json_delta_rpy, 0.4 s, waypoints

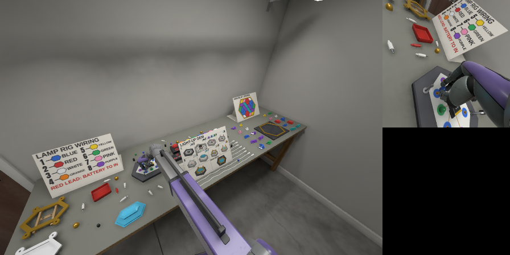R 691 358 930, 0 1 -100, 42 91 1, 6, tips 16 36 121, 23 58 122, 6 56 122, -8 28 65, -17 31 57. Base. Camera 43 154 1703, 80 -17 -57, -21 -98 0

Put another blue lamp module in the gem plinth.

{"arm": {"position": {"x": 0.7, "y": -0.5, "z": -5.3}, "rotation": {"roll": -0.1, "pitch": -0.3, "yaw": -0.1}, "grip": 0.00, "thumb": {"thumb_x": -0.4, "thumb_y": 8.9, "thumb_z": -3.0}, "index": {"index_x": -0.8, "index_y": -4.1, "index_z": -0.9}, "middle": {"middle_x": -0.4, "middle_y": -3.9, "middle_z": -1.8}, "ring": {"ring_x": 0.0, "ring_y": 1.0, "ring_z": -3.0}, "little": {"little_x": 0.9, "little_y": 0.1, "little_z": 2.3}}, "base": {"forward": -0.5, "left": 0.2, "turn_left": 0.0}}
